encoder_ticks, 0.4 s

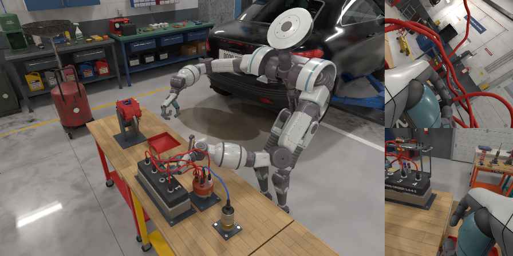R joints 62 75 -40 111 74 -50 44, 697 -368 200, 3 42 -90, 100 -6 0, 16, tips 24 33 133, 26 84 135, 9 54 93. L joints 65 8 -41 75 -48 -50 163, 1003 17 205, 91 -42 -1, -42 -91 -1, 2, tips 23 -43 131, 27 -74 134, 9 -55 78. Torso joints 468. Base. Camera 1385 904 1009, -47 -71 -52, -82 57 -4
2758,2900,1594,3315,2892,1481,2551,16,24,33,133,26,84,135,9,54,93,2782,2139,1584,2901,1497,1475,3906,2,23,-43,131,27,-74,134,9,-55,78,468,0,0,2048

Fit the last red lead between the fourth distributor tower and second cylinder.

2753,2900,1592,3311,2888,1485,2546,16,24,33,133,25,84,135,9,54,93,2786,2126,1586,2859,1463,1492,3945,0,28,-67,118,32,-51,120,9,-55,79,468,0,0,2048
